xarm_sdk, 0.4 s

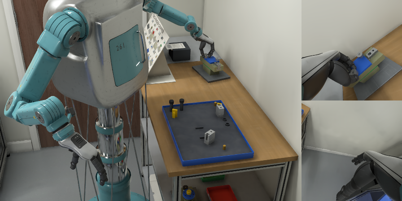R 286 -482 1093, 0 0 -100, 100 0 0, 96, tips 15 -12 123, 21 106 124, 4 106 125. L 143 739 957, -1 -1 -100, -63 -77 1, 16, tips 16 -32 124, 24 -63 125, 6 -63 125. Base. Camera 910 -1150 1888, -44 73 -52, 86 51 -1
right.set_servo_cartesian([286.5, -481.7, 1093.2, 180.0, 0.0, 90.0])
right.set_gripper_position(850)
right.move_thumb(15.0, -12.0, 123.1)
right.move_index(21.2, 105.6, 124.3)
right.move_middle(4.0, 106.3, 125.3)
left.set_servo_cartesian([143.1, 739.5, 957.4, 179.5, 0.1, -39.2])
left.set_gripper_position(141)
left.move_thumb(15.8, -32.1, 123.7)
left.move_index(24.0, -63.0, 124.8)
left.move_middle(5.7, -63.2, 124.8)
base.move(0.0, 0.0, 0.0)

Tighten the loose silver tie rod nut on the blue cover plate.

right.set_servo_cartesian([286.7, -482.1, 1093.3, 180.0, 0.0, 90.0])
left.set_servo_cartesian([143.4, 740.9, 957.8, 179.5, 0.3, -60.7])
left.set_gripper_position(9)
left.move_thumb(14.9, -45.6, 119.9)
left.move_index(23.1, -56.9, 123.0)
left.move_middle(5.7, -55.2, 121.8)
base.move(0.0, -0.1, 0.0)
